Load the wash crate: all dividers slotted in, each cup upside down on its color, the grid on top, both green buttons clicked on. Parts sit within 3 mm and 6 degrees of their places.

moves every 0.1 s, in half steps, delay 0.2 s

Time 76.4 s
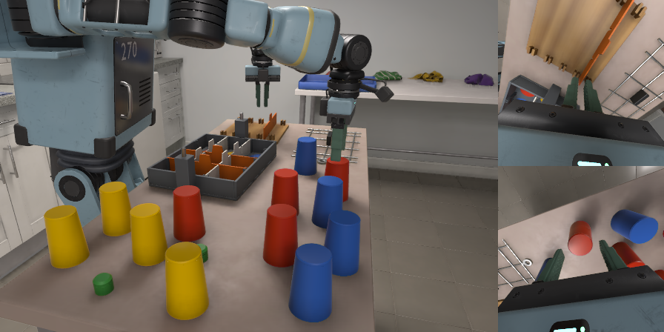C521 R548570438500600500466500406067e478499411 L511568549500600499600500501013e475488614

L520526539500522500500
L510532520500510500500
L504522505501504498500
L502508501
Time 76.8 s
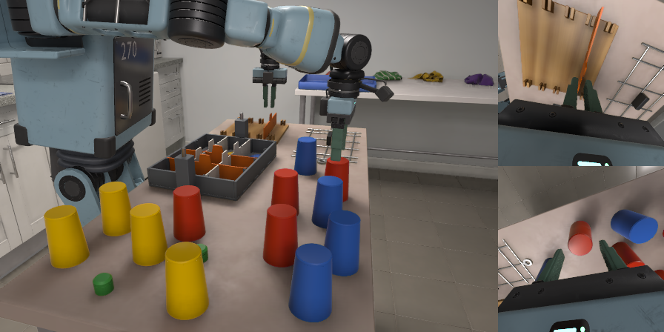C521 R548570438500600500466500406067e478499411 L517573562499600499598501478013e471490618

hold
hold
L503514502
L506528505501500498500
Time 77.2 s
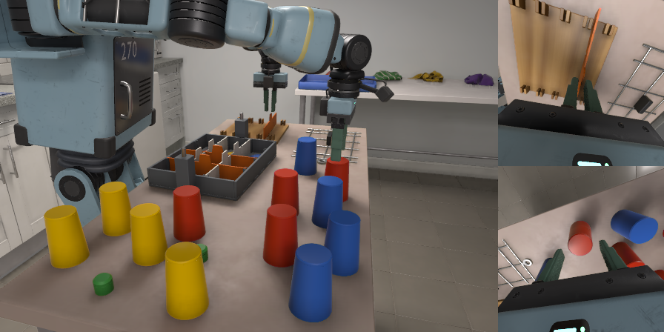C521 R548570438500600500466500406067e478499411 L517576563500600499597500477013e471492618

L505536504
L502532501
L499520502
hold
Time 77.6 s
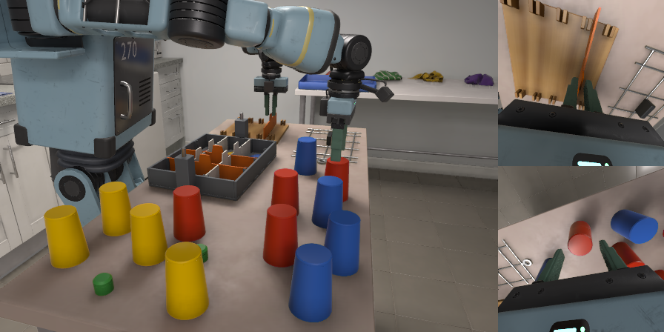C521 R548570438500600500466500406067e478499411 L518580563500600500597500477013e472494618

L500500500
L500500500500500500487
hold
hold
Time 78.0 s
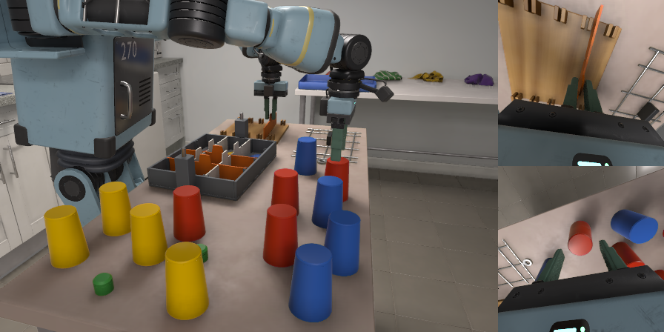C521 R548570438500600500466500406067e478499411 L518583564501600500597499477013e472495617

hold
L500498500
L500484500
L501464498
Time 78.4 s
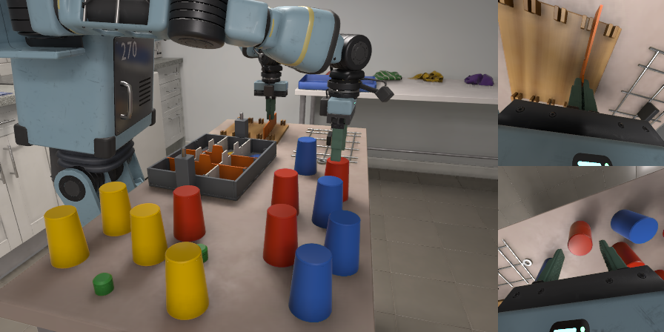C521 R548570438500600500466500406067e478499411 L518583564500600500597499477002e472495617

L499436494500504500500
L496414489500508500500e491460508
L488412476500518500500e494458501
R500500500 L480430461502528501500e503468492
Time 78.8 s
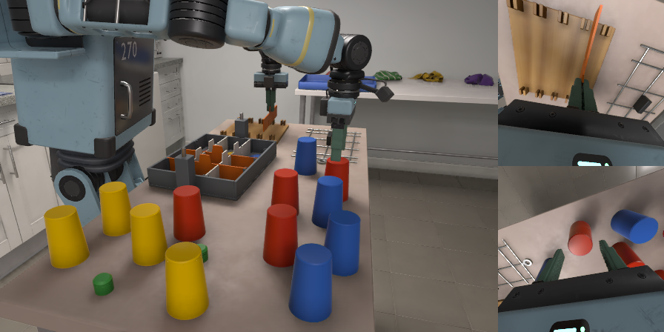C521 R548570438500600500466500406067e478499411 L518573563501600499597499475002e471492619

L477448452500534500500e509474485
L474470449502536501500
L475478450500538500500
L474484449499538502500
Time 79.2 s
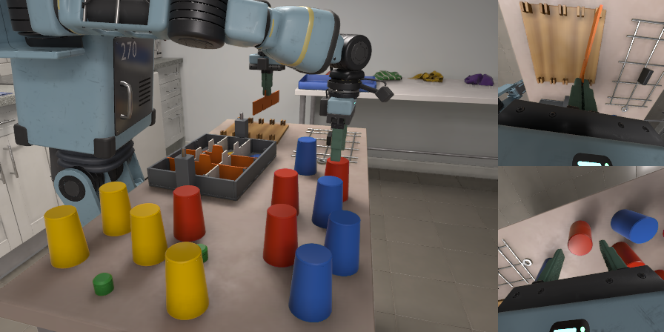C521 R548570438500600500466500406067e478499411 L513559554501600500589499455002e471485617

L474488449499538502500
L472486448500538500500
L474486449500536500500
L475486448500536500500
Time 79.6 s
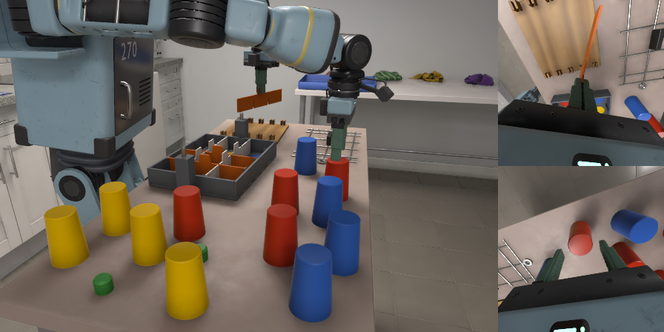C521 R548570438500600500466500406067e478499411 L508556543500600500573500432002e475482612

L475488450500536500500
L474488449499538502500e520486465
L474486449499538502500
L474486449500536500500
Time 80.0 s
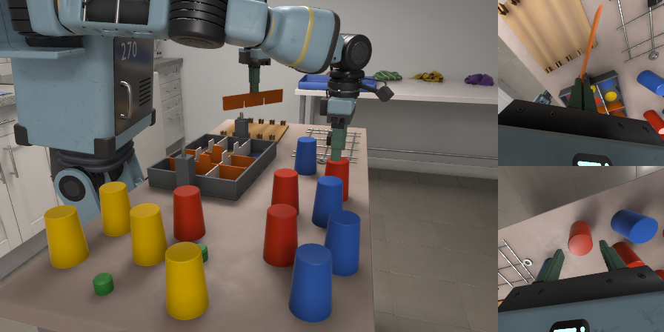C521 R548570438500600500466500406067e478499411 L502553532500600500552500414002e480481606

L475488450498536499500
L474490449498538499500
L474492449500538500500
L474494449500536500500
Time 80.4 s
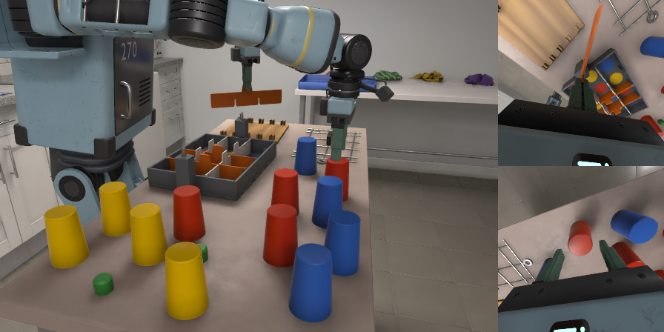C521 R548570438500600500466500406067e478499411 L497550521500600499526499404002e484478597

L475500448499536502500
L474508449499538502500e516498447
L475518450500538500500
L477530452500536500500
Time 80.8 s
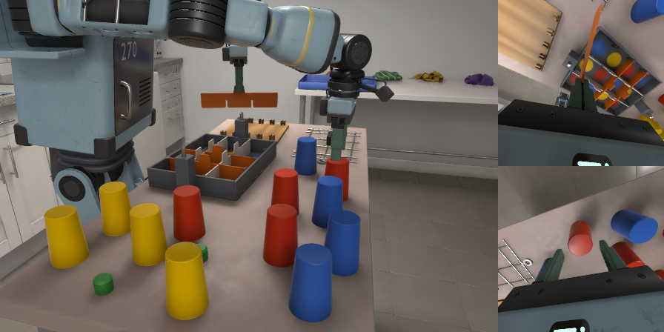C521 R548570438500600500466500406067e478499411 L491550510500600499499499400002e488478587

L477546454500532500500
L483558464498526499500
L486566476498518499500
L491568485500512500500
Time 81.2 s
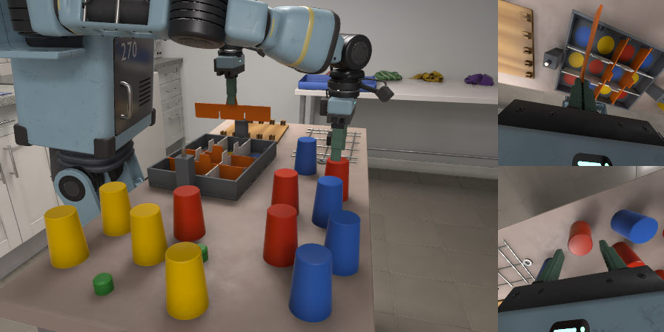C521 R548570438500600500466500406067e478499411 L486557500500600500473500404002e491481576

L496558492
L498542496
L500522500
hold
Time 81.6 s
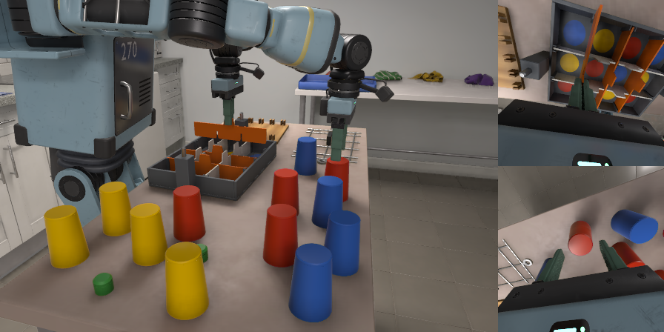C521 R548570438500600500466500406067e478499411 L484571497500600500466500406002e493490570

L500500500
hold
hold
L500506497
L499516494
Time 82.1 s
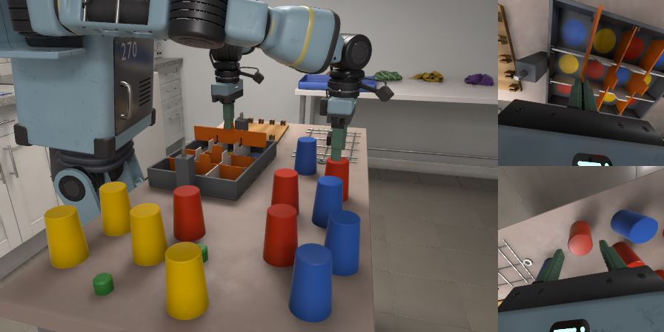C521 R548570438500600500466500406067e478499411 L484573497500600500466500406002e494491569

L498524496500502500500
L498530499
L500534500e501514493
L500532500
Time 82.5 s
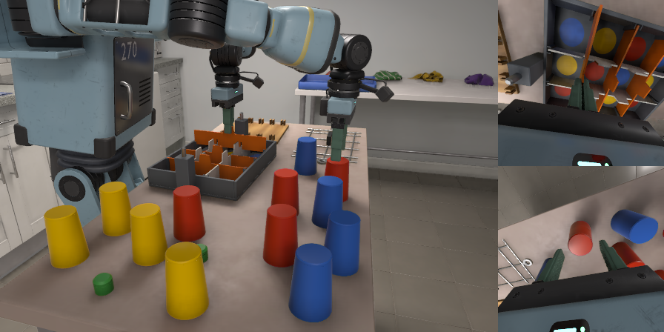C521 R548570438500600500466500406067e478499411 L484576496500600500466500406002e494493568

L500528500
L498526499
L500516500
hold
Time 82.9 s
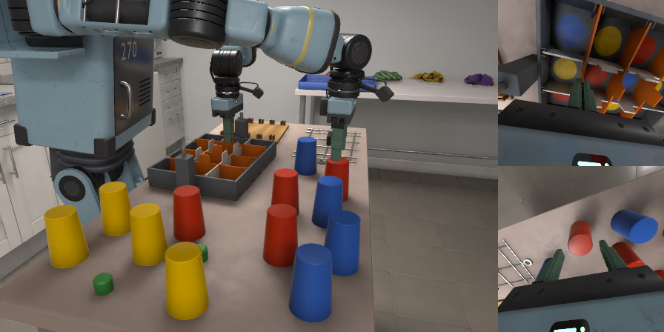C521 R548570438500600500466500406067e478499411 L484583496500600500466500406002e494497567

hold
R503510500500502500500 L500502500500500500511
R503522500
R502532501
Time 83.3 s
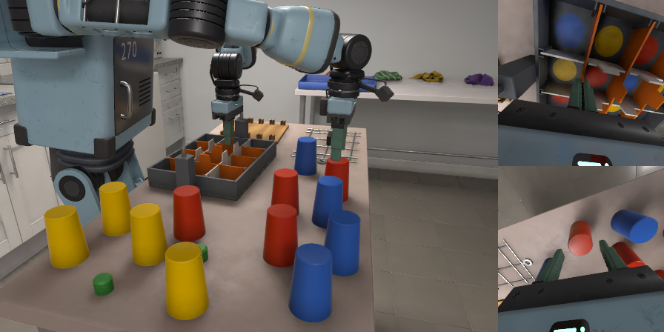C521 R548570438500600500466500406067e478499411 L484584496500600500466500406002e494498566

R502536501 L500496500
R500534500 L500482500
R500526500 L502464504
R500514500 L504436518
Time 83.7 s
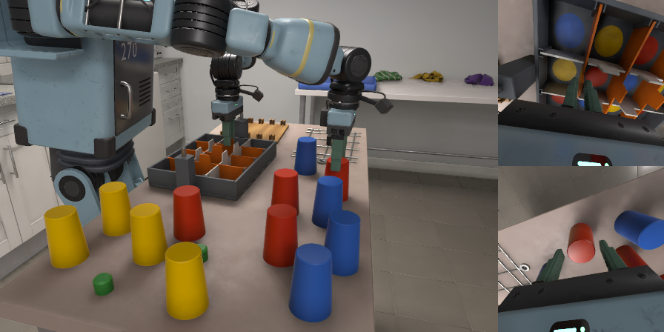C521 R549577438500600500465500406067e478503413 L484584496500600500466500406013e494498566

R500504500500500500482 L504416534500498500500
L509420560
L512440583500498500500
L514462599500496500500e469470605
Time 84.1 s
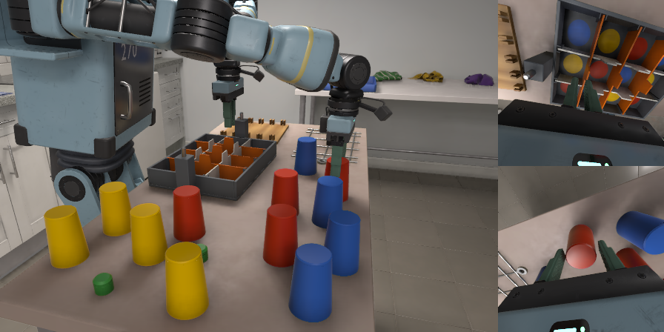C521 R549579438500600500465500406056e478505414 L485569501500600499466500406013e493490572

L513482607e460482606
L514494609502496501500e452492607
R500498500 L515496611502496501500e442500607
R499486502 L515496608500496500500e435504599
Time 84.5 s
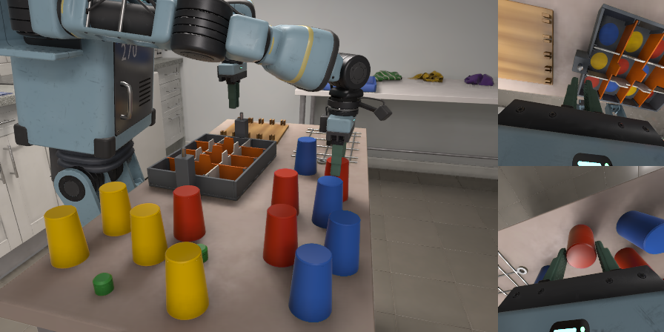C521 R549579438500600500465501406053e478505414 L488563523501600499468500405013e487484594

R494468505 L515498608500496500500e428506596
R480450520e497454472 L516498609e423508589
R460442538e491444465 L515496608500498500500e419512579
R439456556 L515498608500496500500e417516570
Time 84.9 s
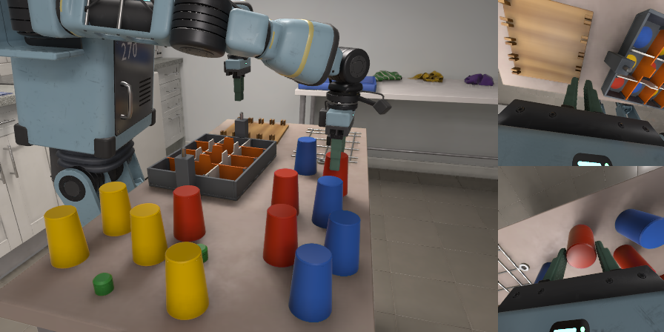C521 R548575439500600500465500406053e478503412 L491562547500600499471499404013e472484616

R427470567 L515496601501496498500
R422484574 L512500575
R424482575 L509498547503498500500
R422484574 L506498522
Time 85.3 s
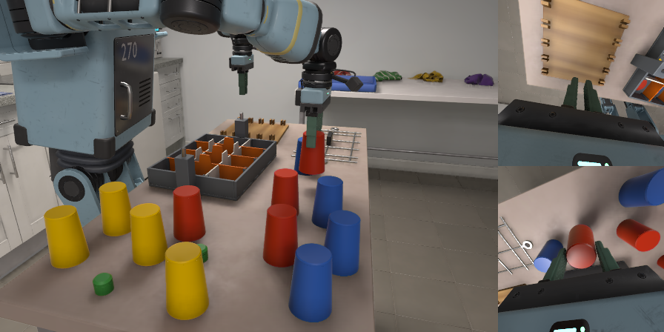C521 R534567452501600500465500406053e476493405 L494561569501600499474499404013e454488632

R422484574 L502500507
R421484575 L500500500500500500500
R421484575e505476526
R423484577 L500500500
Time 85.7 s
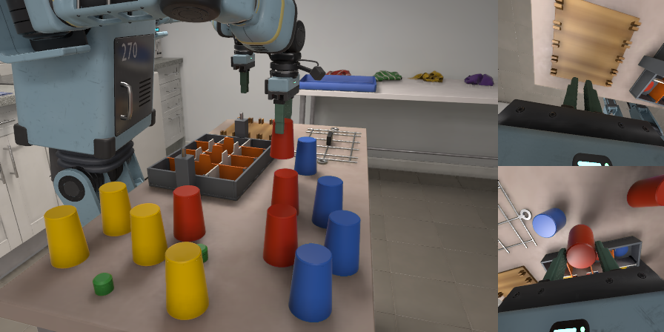C521 R518563468501600500465500406053e476488405 L495561573500600500474500403013e450489634

R424484575
R422486574
R422482574
R422482574
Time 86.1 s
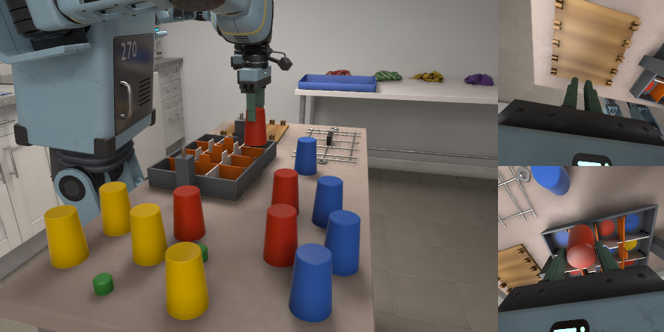C521 R501560484500600500465500406053e477483412 L495561573500600500474500403013e450489634

R422484574e508480562
R421484575
R424486575
R435500564
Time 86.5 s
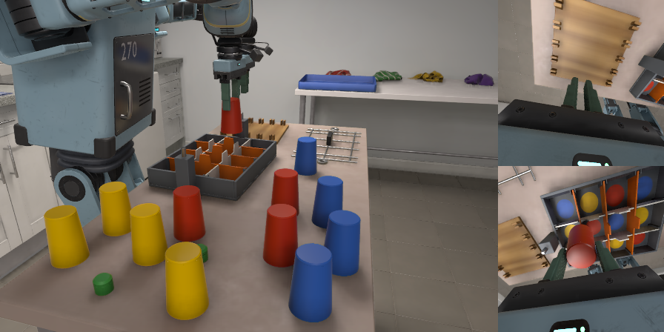C521 R484557499501600500465500406053e479480424 L495561573500600500474500403013e450489634

R445514551
R467526530
R487530513
R498522503
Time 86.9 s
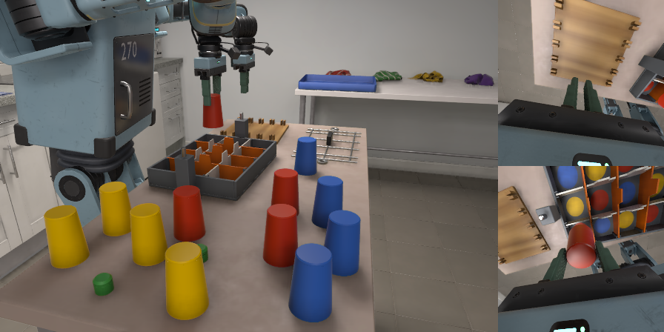C521 R470558512500600500465500406053e480479438 L495561574500600500474500403013e450489634

hold
hold
hold
R500512500
R500526500
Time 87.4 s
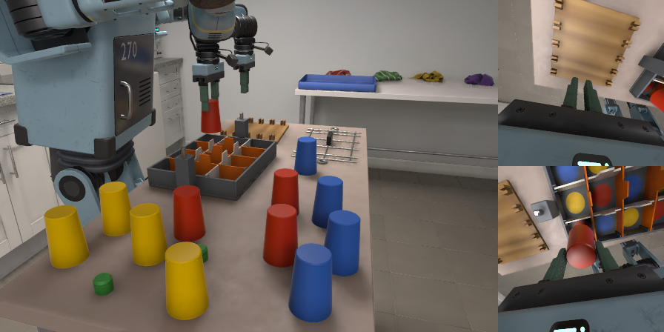C521 R470561513500600500465500406053e480482440 L495561573500600500474500403013e450489634

R500542497
R500552497
R498554499502500501500
R500548500
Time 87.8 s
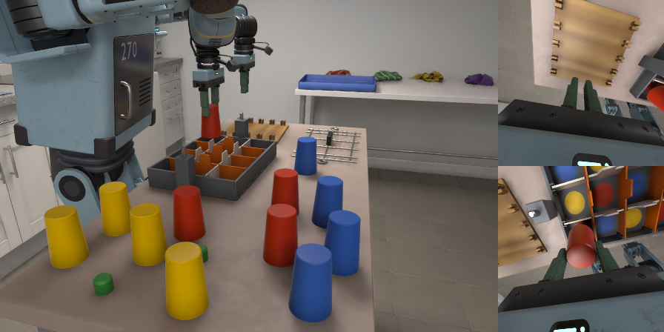C521 R470567513500600500465500406053e481485441 L495561573500600500474500403013e450489634

R500538500
R500526500
R500514500
R500504500500500500510
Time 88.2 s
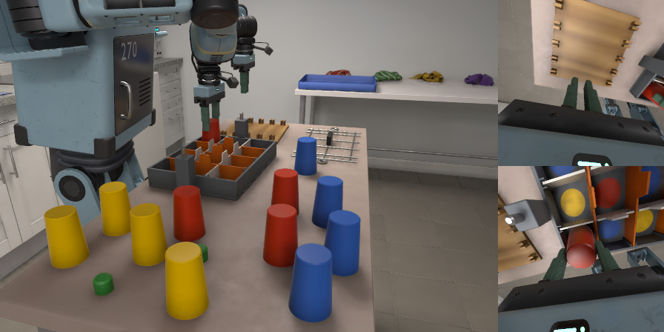C521 R470577512500600501465500406053e481491442 L495561573500600500474500403013e450489634

R501502498501500498508
hold
hold
R500496500
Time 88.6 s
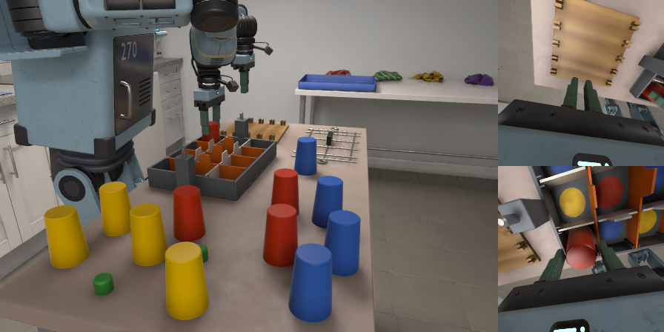C521 R470579512500600501465501406061e481492442 L495561573500600500474500403013e450489634

R500482500
R500466500e498472499
R504448495
R512440484500500500506
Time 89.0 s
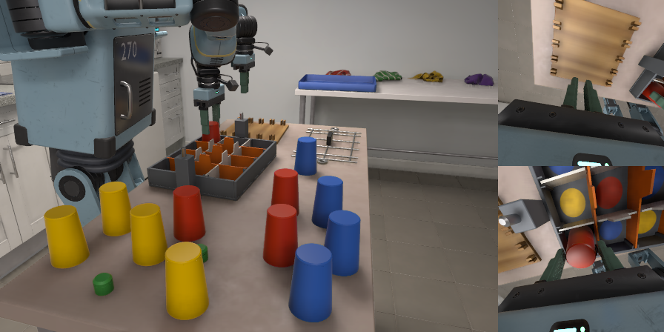C521 R470577512500600501465501406061e481491442 L495561573500600500474500403013e450489634

R529460457
R545486429499500502500
R558500413
R563502407
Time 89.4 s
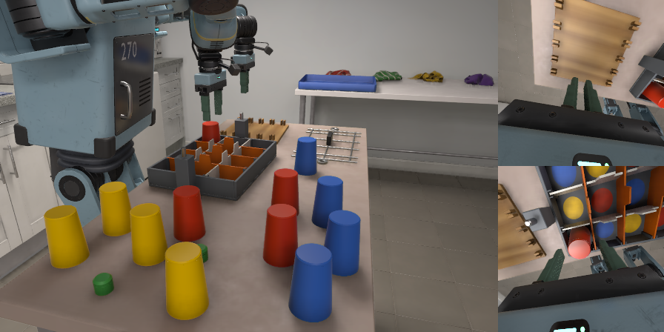C521 R472567508501600501465501406067e481484436 L495561574501600500474500403013e450489634

R563502407
R561502406
R561502406e477496426
R563504407e474496432
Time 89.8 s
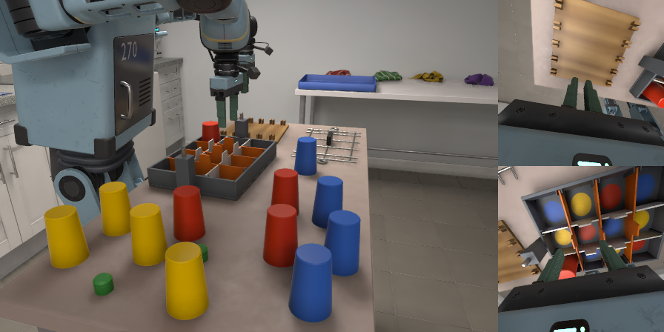C521 R486567489500600501465501406067e479484417 L495561573500600500474500403013e450489634

R563504407498500499500
R563504407
R564502405
R563502407
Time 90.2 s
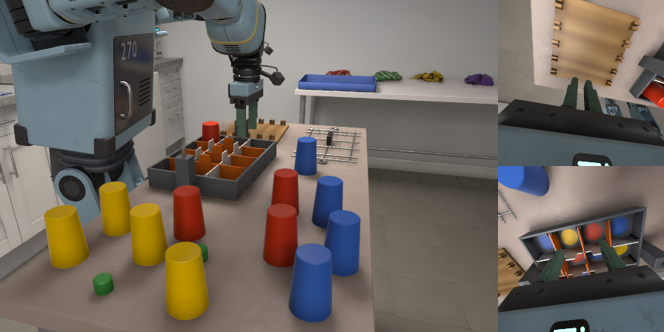C521 R499567469500600501465501406067e473484401 L495561573500600500474500403013e450489634

R561502406
R562502404
R564502405
R563502407e489508484
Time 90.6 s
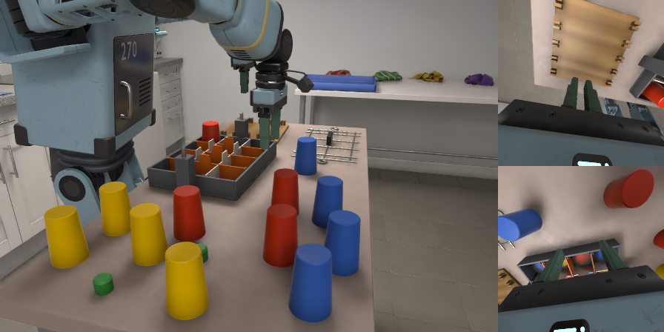C521 R513568449500600501465501406067e468486391 L495561573500600500474500403013e450489634

R563504407e493508489
R563502407
R560504410498500499500
R556502419
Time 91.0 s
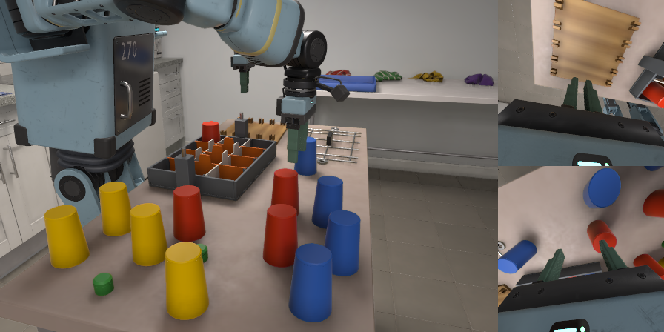C521 R526568428500600501465501406067e466489387 L495561573501600500474500403013e450489634

R539508444
R521514470
hold
R502504497
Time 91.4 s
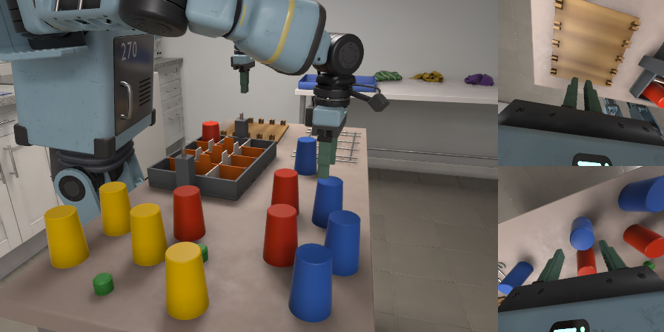C521 R538569412500600500465501406067e467493388 L495561573500600500474500403013e450489634

hold
hold
R499510502
R499520502
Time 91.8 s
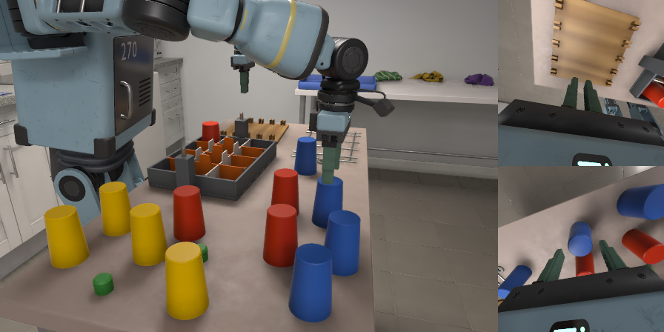C521 R539570410501600500465500406067e467494389 L495561573500600500474500403013e450489634

R500532500
R502536501
R500532503
R502524501
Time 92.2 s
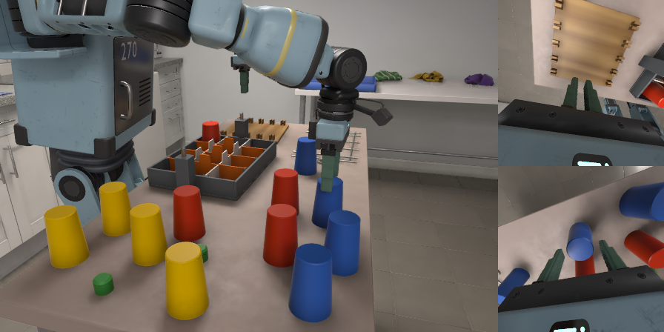C521 R539575410501600500465500406067e468496389 L495561573500600500474500403013e450489634

R500512500
hold
R500500500
hold
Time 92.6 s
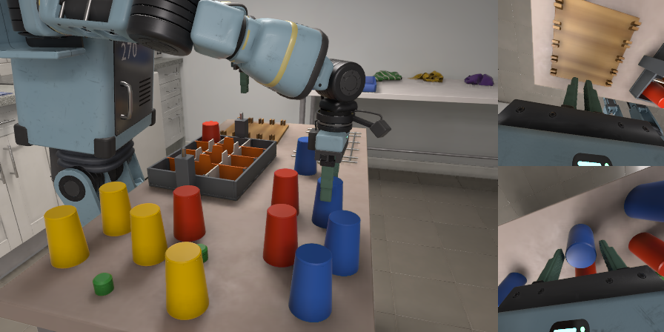C521 R539580411501600500465500406067e468499390 L495561573500600500474500403013e450489634

R500500500500500500483
hold
hold
hold
R500492500
